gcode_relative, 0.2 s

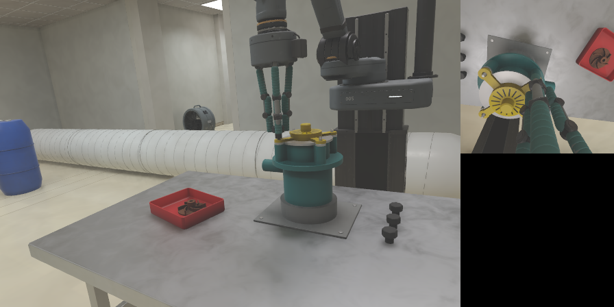R 569 -96 991, 0 0 -100, 83 -56 -1, 25. Camera 1204 192 1104, -81 -54 -23, -54 84 -9

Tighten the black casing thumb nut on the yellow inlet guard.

G91 G1 X-0.4 Y0.5 Z-0.2 A-0.3 B-0.1 C-25.3 S16.2
